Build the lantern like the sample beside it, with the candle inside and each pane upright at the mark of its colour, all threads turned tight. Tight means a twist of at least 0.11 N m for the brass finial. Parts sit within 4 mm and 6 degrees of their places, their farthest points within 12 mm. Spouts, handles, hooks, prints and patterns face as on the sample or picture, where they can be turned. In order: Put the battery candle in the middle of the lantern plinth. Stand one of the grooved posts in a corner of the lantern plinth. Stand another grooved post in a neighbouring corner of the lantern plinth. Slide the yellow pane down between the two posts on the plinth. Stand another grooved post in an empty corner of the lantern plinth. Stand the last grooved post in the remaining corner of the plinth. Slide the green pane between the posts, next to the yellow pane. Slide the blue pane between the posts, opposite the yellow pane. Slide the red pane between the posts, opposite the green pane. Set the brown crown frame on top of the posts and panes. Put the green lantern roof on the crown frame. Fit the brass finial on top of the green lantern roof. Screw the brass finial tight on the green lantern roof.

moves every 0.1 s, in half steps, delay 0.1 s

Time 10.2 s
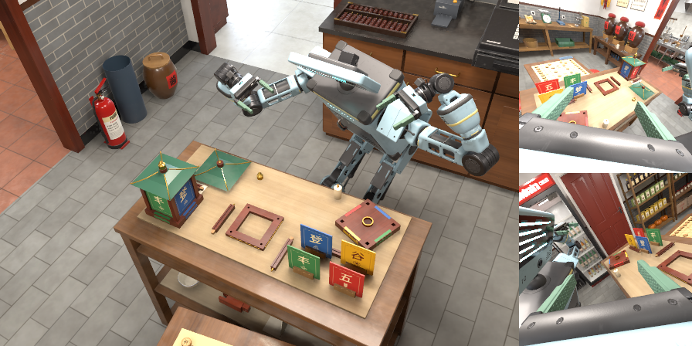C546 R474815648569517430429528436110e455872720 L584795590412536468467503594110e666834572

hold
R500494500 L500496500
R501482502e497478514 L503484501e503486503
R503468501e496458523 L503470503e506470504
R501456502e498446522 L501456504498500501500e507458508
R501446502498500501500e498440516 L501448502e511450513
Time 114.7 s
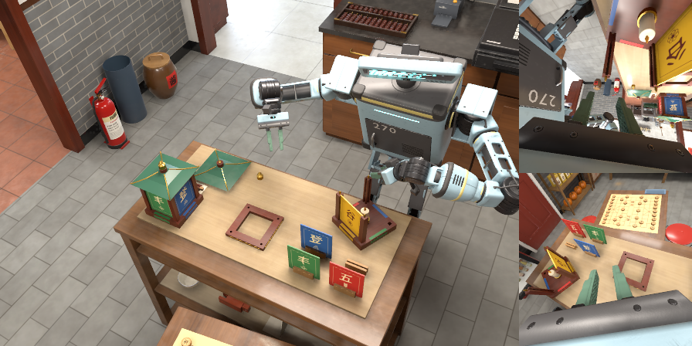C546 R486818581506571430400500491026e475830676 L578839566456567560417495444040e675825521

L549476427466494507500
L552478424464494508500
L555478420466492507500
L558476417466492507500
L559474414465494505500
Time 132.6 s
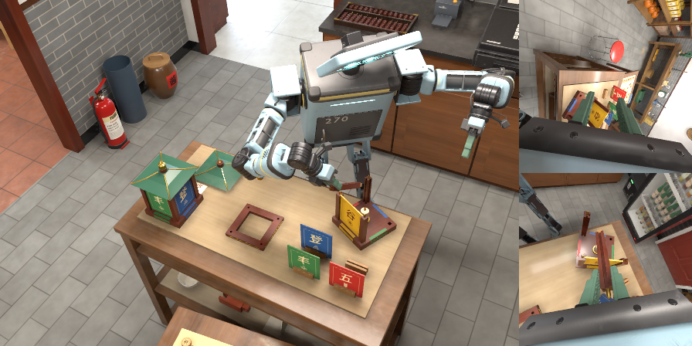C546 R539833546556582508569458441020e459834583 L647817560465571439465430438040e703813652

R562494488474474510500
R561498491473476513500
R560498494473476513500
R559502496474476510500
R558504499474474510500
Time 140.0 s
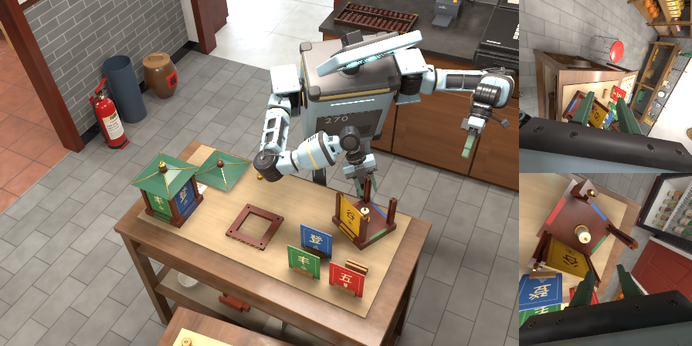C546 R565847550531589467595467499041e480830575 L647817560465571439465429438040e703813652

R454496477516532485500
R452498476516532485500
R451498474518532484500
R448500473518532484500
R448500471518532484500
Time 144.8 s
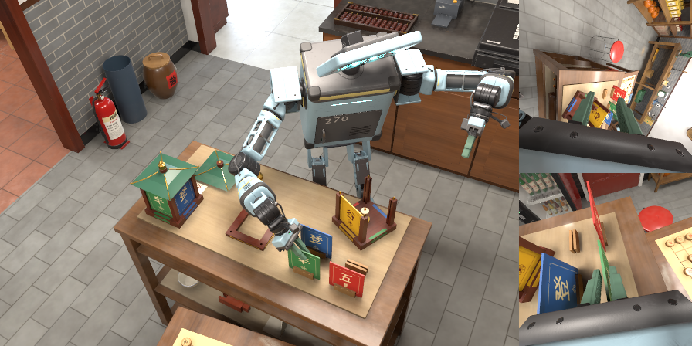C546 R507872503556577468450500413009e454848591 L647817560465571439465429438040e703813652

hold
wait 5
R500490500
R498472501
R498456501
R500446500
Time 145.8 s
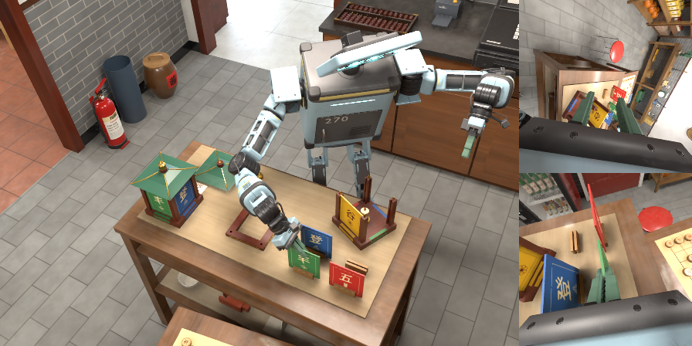C546 R507869503556577468451500413003e454847591 L647817560465571439465429438040e703813652

R508434503500496500500
R520418512500490500500
R533408519500482500500
R544406525500476500500
R556412532501472502500
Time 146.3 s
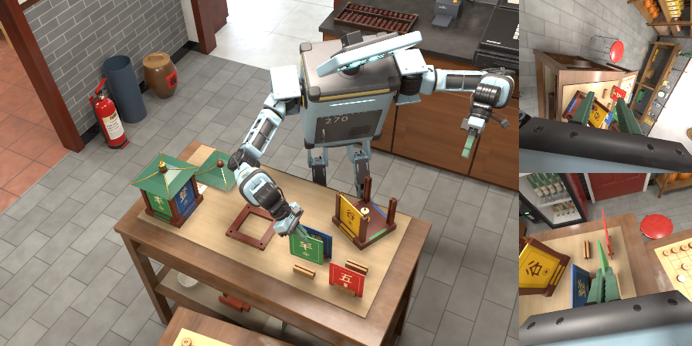C546 R511850505558577472457500410003e455838586 L647817560465571439465429438040e703813652

R561420536501470502500
R570426541500468500500
R575434543500466500500
R579442546500468500500
R583450547500468500500e558474477
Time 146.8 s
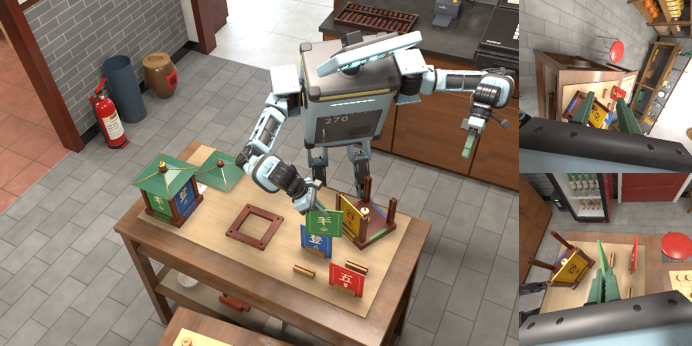C546 R528828515563577490484500401003e465827579 L647817560465571439465429438040e703813652

R586458550500468500500e563478479
R589464551500466500500e562474482
R590474553501466502500e552466486
R590482553500464500500e555468487
R587486552500464500500
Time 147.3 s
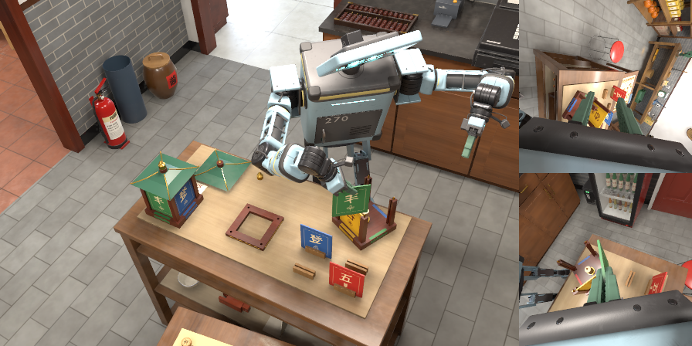C546 R552818528562577510515500401003e480819573 L647817560465571439465430438040e703813652

R581496548500464500500e562476493
R573506542500464500500e554474496
R562516538500466500500e553486498
R546526529500472500500
R528538517500484500500
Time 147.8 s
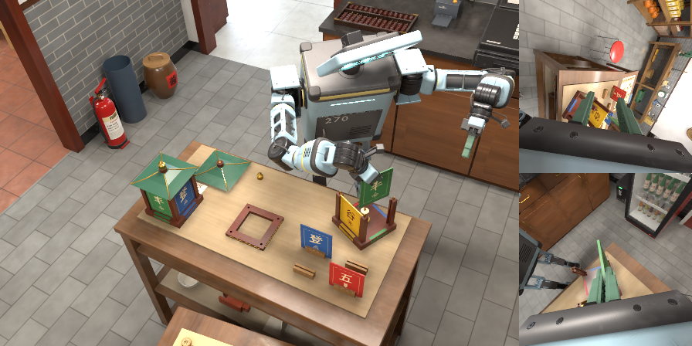C546 R573817540556578530547500412003e496813572 L647817560465571439465429438040e703813652

R510534505
R501516502
R498502501500500500500
hold
hold
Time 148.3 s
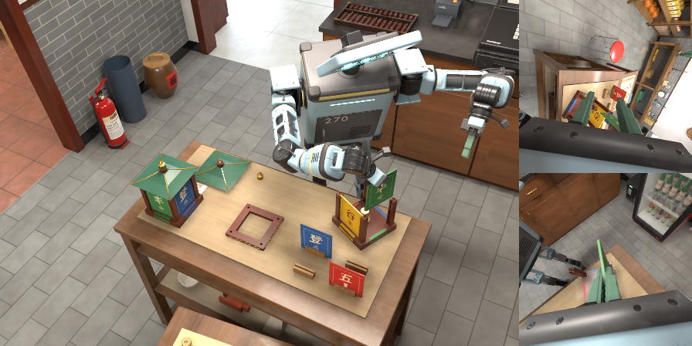C546 R576823542553578534553500415003e498816572 L647817560465571439465429438040e703813652

hold
hold
R500502500
R500508500
R502512499
R502512499
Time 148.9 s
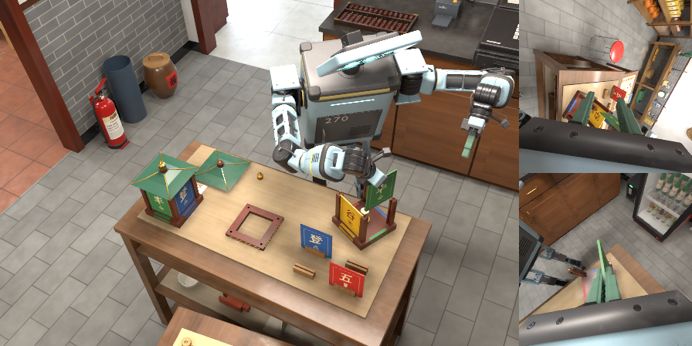C546 R577824542553578534553500415003e498817572 L647817560465571439465429438040e703813652

R502510499500498500500
R500510500
R501512502502500499500
R500512500
R500512500
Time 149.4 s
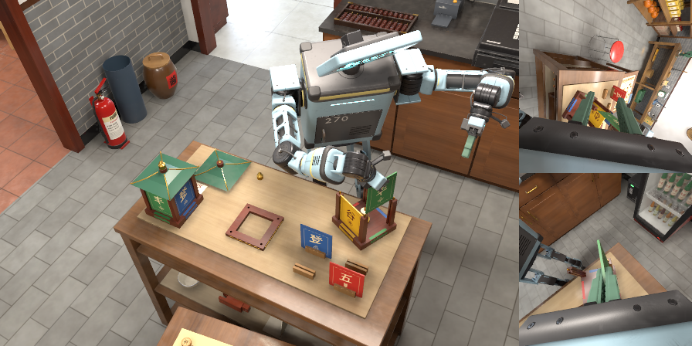C546 R577828543553577535554500416003e498819572 L647817560465571439465429438040e703813652

R500510500
R500510500
R500510500
R500512500
R500510500
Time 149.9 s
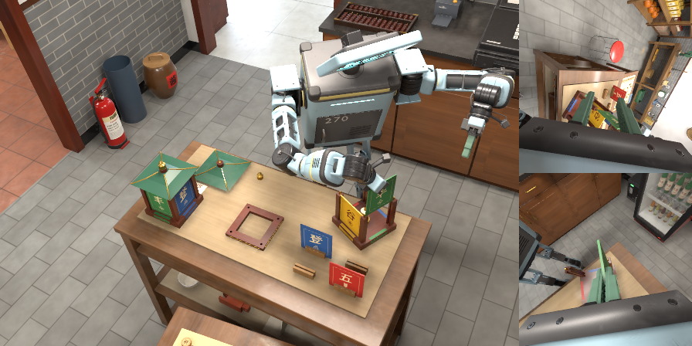C546 R577830542553577534554500416003e498821572 L647817560465571439465429438040e703813652

hold
hold
hold
R500518500
R500538500499498498500
R500554500
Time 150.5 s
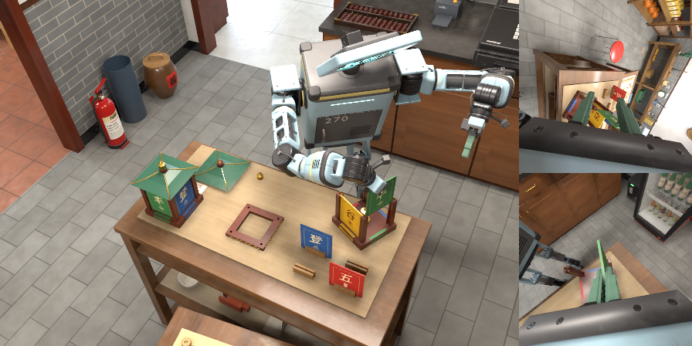C546 R577833542553577534554500416003e497822572 L647817560465571439465429438040e703813652

R500558500
R500562500
R500562500
R500562500
R500560500
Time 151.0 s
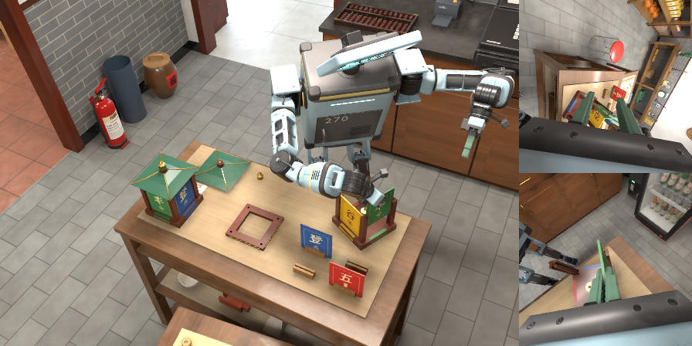C546 R577849542554577535555500416003e495832574 L647817560465571439465429438040e703813652

R500558500
R500550500
R500538500
R502528499
R502514499
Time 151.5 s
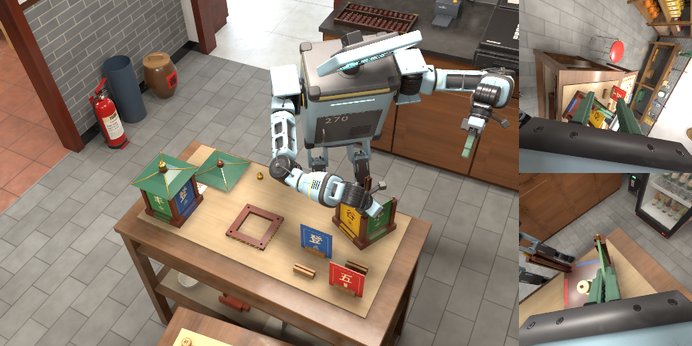C546 R577863543554577535555500416003e494839576 L647817560465571439465429438040e703813652

hold
R501502502
hold
R500502500500500500523
hold
hold
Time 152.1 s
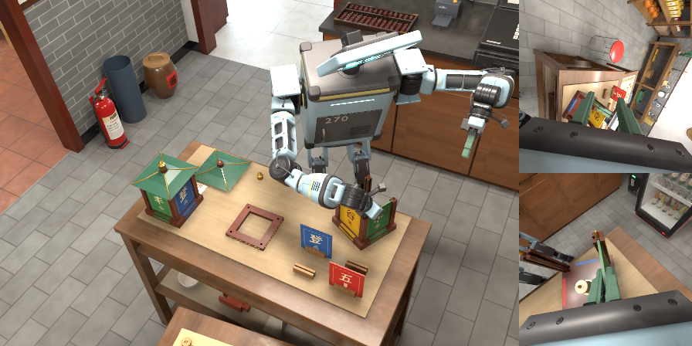C546 R577865542554577534554500416011e494840576 L647817560465571439465429438040e703813652

hold
hold
hold
hold
hold
R488482492
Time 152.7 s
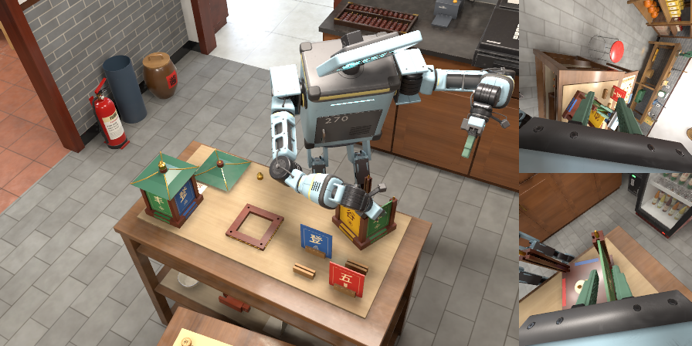C546 R577865542554577534554500416026e494840576 L647817560465571439465429438040e703813652

R472462483
R455440473500504500500
R443432469500510500500
R434442474500522500500
R430464485500532500500
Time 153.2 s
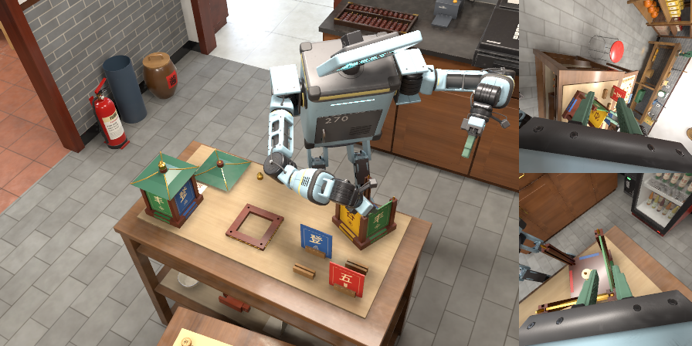C546 R566851537556577531550499413026e489834574 L647817560465571439465429438040e703813652

R427476490502538499500
R426484493502538499500e418520526
R421490495500538500500
R416496494500538500500
R412500496499538498500
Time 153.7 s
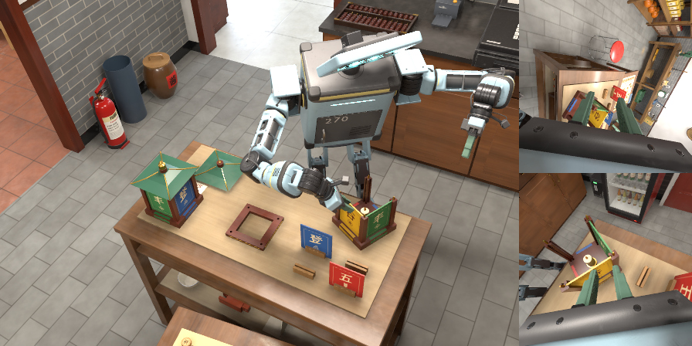C546 R546846534563577510517500401026e467836580 L647817560465571439465429438040e703813652

R410506495500540500500
R412510496502538499500
R417512496502538499500
R425518495500538500500
R432524492500538500500
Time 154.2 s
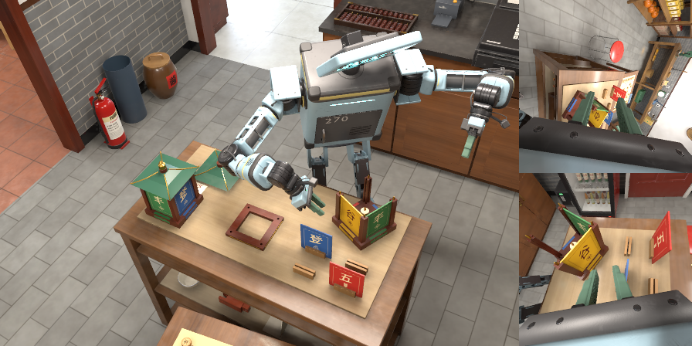C546 R522848533563577487480500402026e445838593 L647817560465571439465429438040e703813652

R441532491500538500500
R455536490500534500500
R478540487500524500500
R497540486500514500500
R505526491500506500500
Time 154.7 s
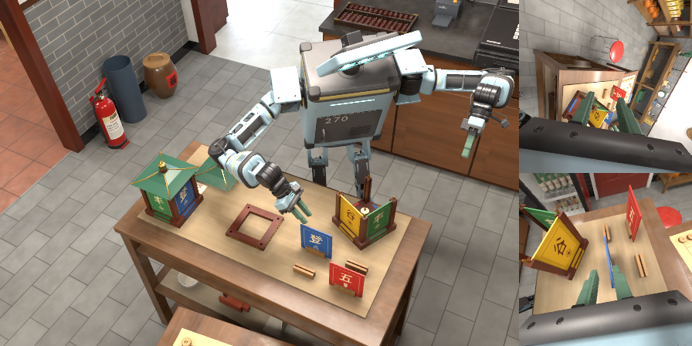C546 R511858531557577469453500412026e434840605 L647817560465571439465429438040e703813652

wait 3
R500500500
hold
hold
R512518491
R525534482500502500500
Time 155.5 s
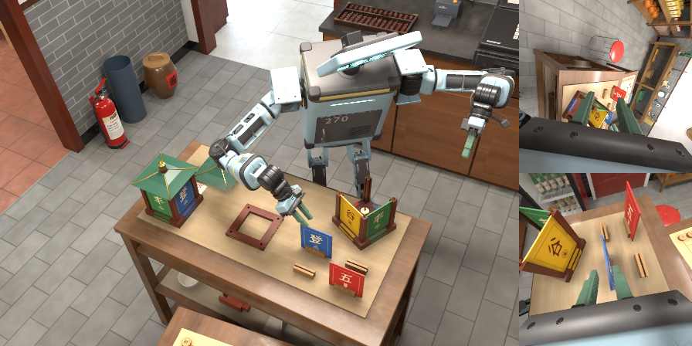C546 R511860530556577468451500413026e435841605 L647817560465571439465429438040e703813652

R530544477
R530542477
R524534484
R518524491
R509514496
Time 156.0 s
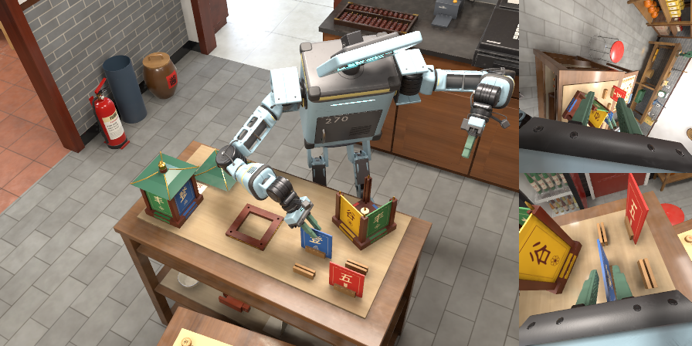C546 R519870525556577468451500413026e441847601 L647817560465571439465429438040e703813652

hold
hold
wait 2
R500500500500500500474
hold
hold
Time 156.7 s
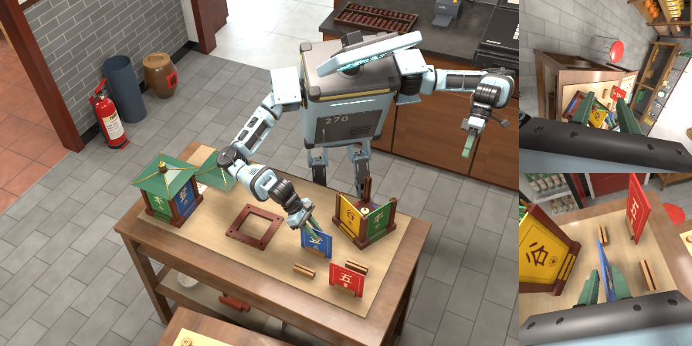C546 R519872524556577468451500413016e442847601 L647817560465571439465429438040e703813652

hold
hold
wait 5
R500490500
R500472500
R500456500
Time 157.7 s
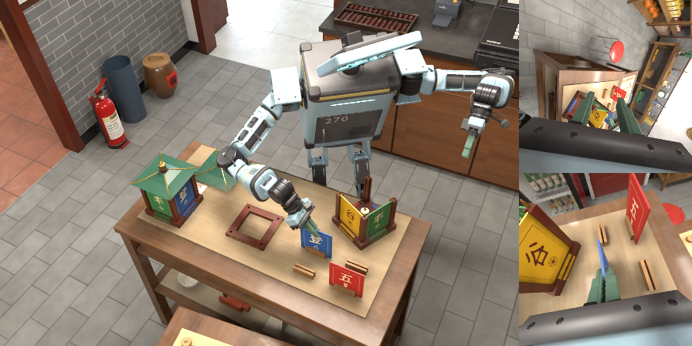C546 R519871524556577468450500413003e442847600 L647817560465571439465429438040e703813652

R500448500
R505434502500502500500
R511418506
R517408510500504500500
R525402514500508500500
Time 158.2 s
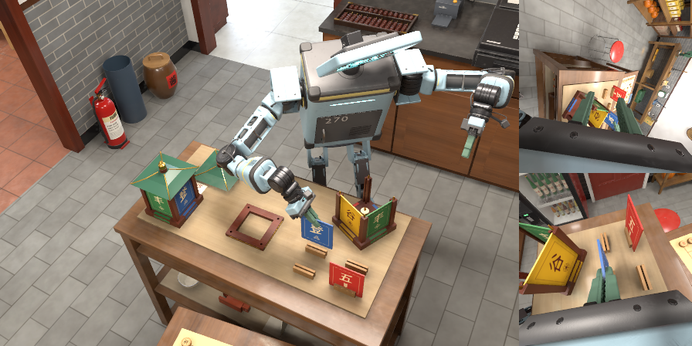C546 R520855525556577468450500414003e443841597 L647817560465571439465429438040e703813652

R531402520500510500500
R537404522500510500500
R541408527500510500500
R546412529500510500500
R553416531500512500500
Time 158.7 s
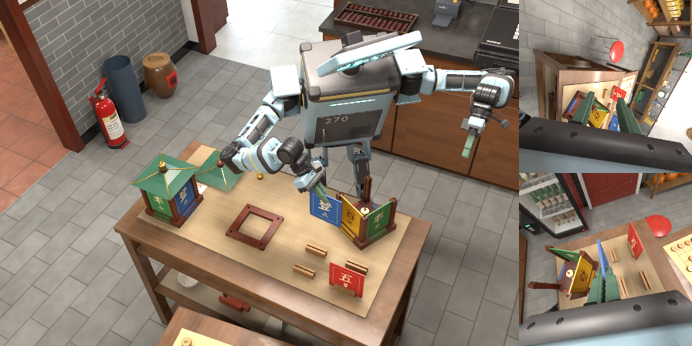C546 R529829530553577463442500418003e449830588 L647817560465571439465429438040e703813652

R559424535500512500500
R564432542500512500500
R569440544500514500500
R575450548500514500500
R581464552500514500500
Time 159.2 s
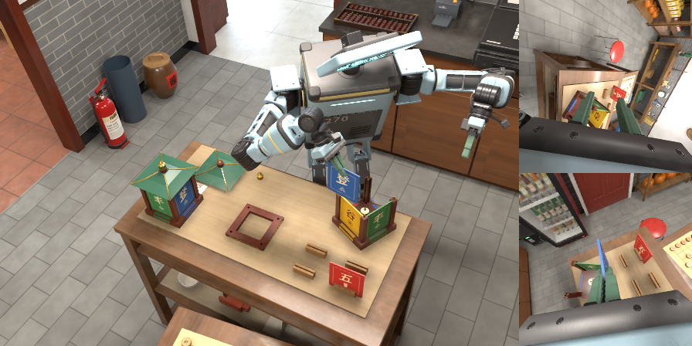C546 R545809540548577457433500426003e463817578 L647817560465571439465429438040e703813652

R583482553500516500500
R586498554502516499500e566448487
R585516552502518499500e565454491
R580534550500518500500e568472493
R570552546500516500500e559480496
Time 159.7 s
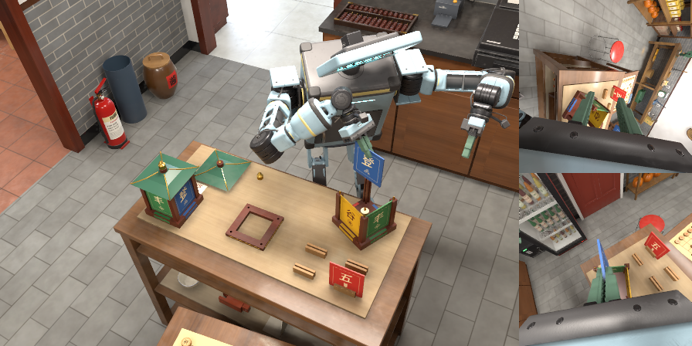C546 R568805554540577451423500437003e481804573 L647817560465571439465429438040e703813652

R554566534502514499500e544494498
R537564524501510497500e531512496
R518556512
R504536505500502500500
R501516502
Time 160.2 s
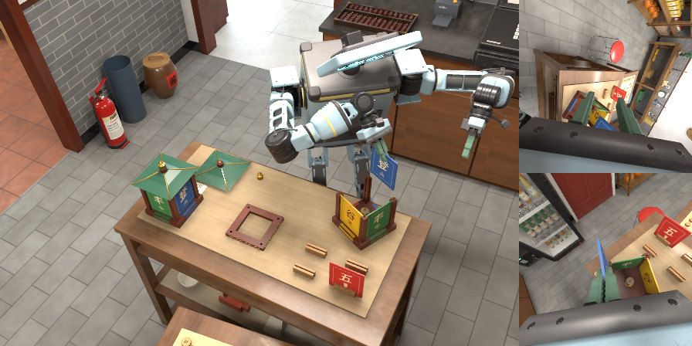C546 R581821562535577447416501445003e492805572 L648817560465571439465429438040e703813652

hold
R500500500
hold
hold
R500502500
R499508498
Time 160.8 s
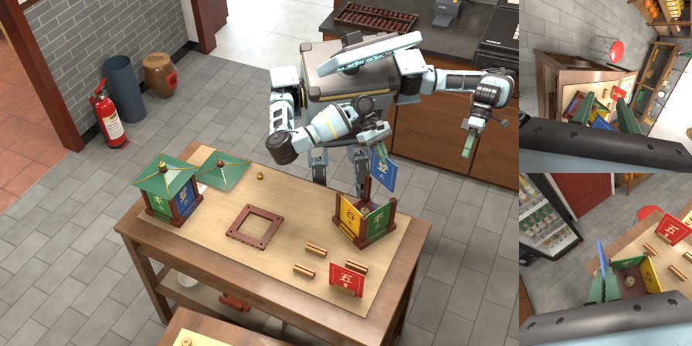C546 R581823563535577447416500446003e492806572 L647817560465571439465429438040e703813652

R499512498
R499512498
R502510499501498502500
R502510499
R499512498
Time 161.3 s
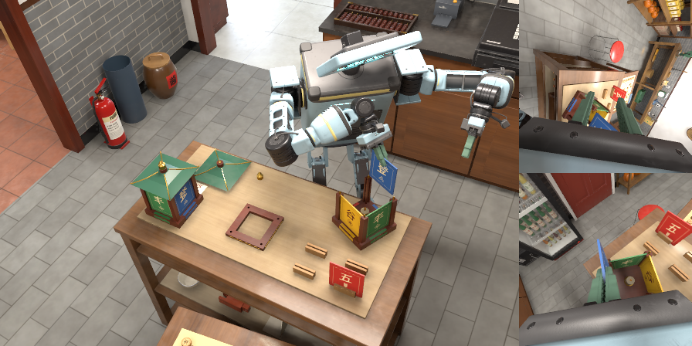C546 R581826562534578448416500445003e492807572 L647817560465571439465429438040e703813652

R499512498
R500512500
R500512500
R500512500
R500510500
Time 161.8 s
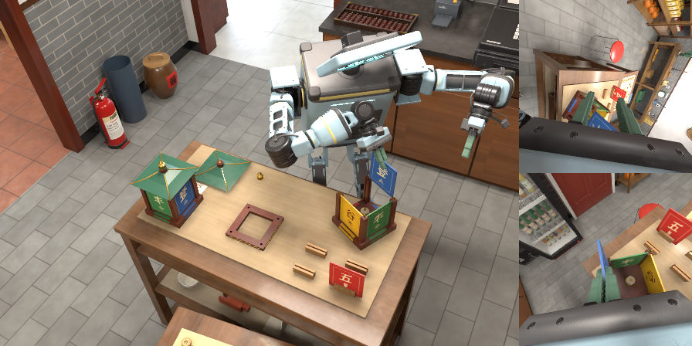C546 R581829562534578448416500445003e492809572 L647817560465571439465429438040e703813652

R500510500
R500510500
hold
hold
hold
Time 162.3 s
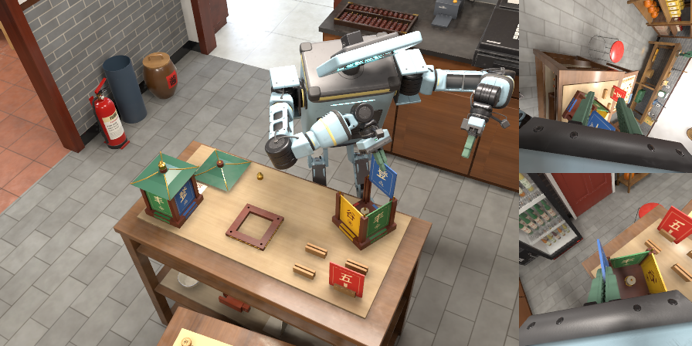C546 R581831562534578448416500445003e491811572 L647817560465571439465429438040e703813652

R500518500
R501538502
R499554503
R498558501500502500500
R500562500
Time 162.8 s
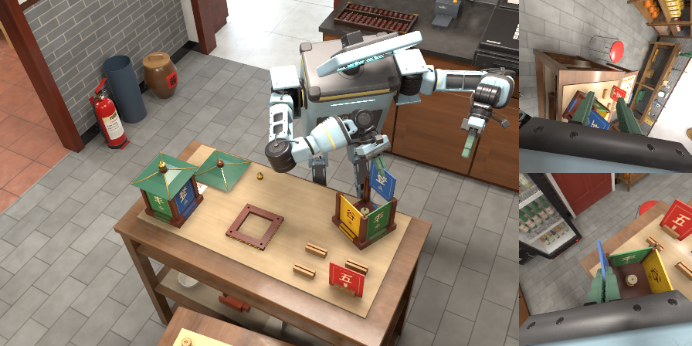C546 R581840562534578447416500445003e491815572 L647817560465571439465429438040e703813652

R501562502
R501562502
R500562500
R498558501
R500550500e493522505
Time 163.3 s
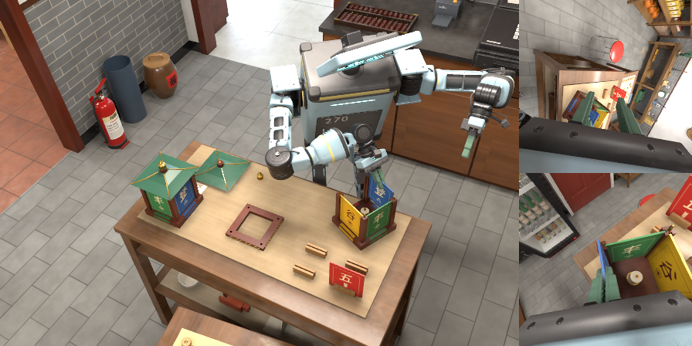C546 R581857562534578447416500446003e489825573 L647817560465571439465429438040e703813652

R500538500
R500528500
R500516500
hold
hold
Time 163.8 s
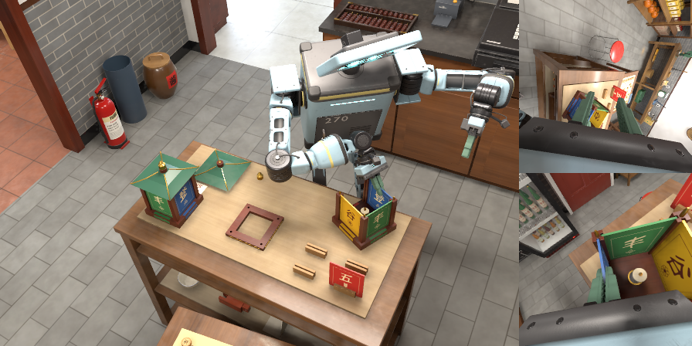C546 R581864562534578447416500446003e488830574 L647817560465571439465429438040e703813652

R500502500500500500523
hold
hold
hold
hold
hold
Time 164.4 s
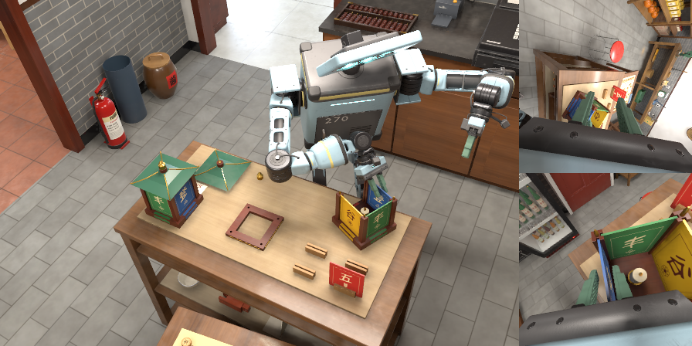C546 R581865562534578447416500446026e488830574 L647817560465571439465429438040e703813652

hold
hold
R492484512
R482464524
R472442533
R461434526500496500500
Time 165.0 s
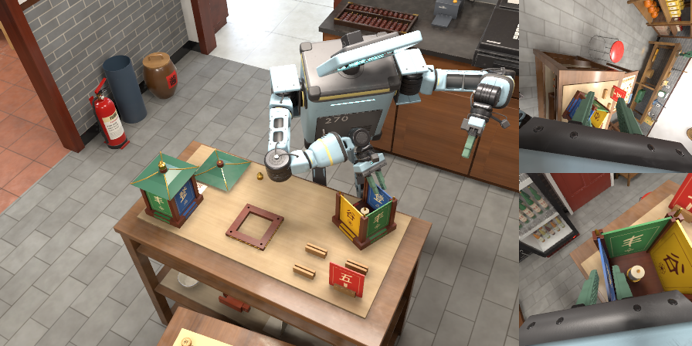C546 R579861565534578447416500446026e487828573 L647817560465571439465429438040e703813652

R446450489501490502500
R437472445503484501500
R435490418502482499500
R437498411499482498500e405496531
R442500413499484498500
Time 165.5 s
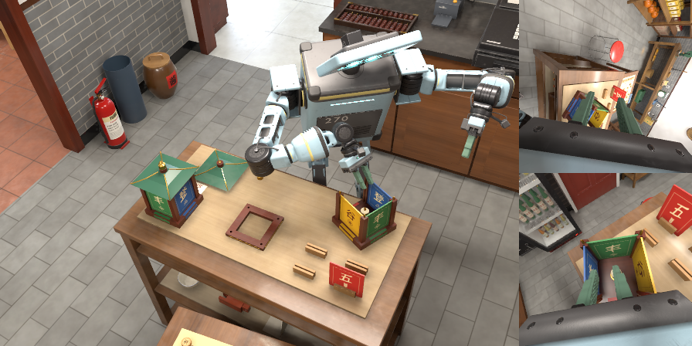C546 R565850558539578451422500438026e469823577 L647817560465571439465429438040e703813652

R444500412500486500500
R443504411500486500500
R446506412500488500500
R445506410498488501500
R445506410498486501500
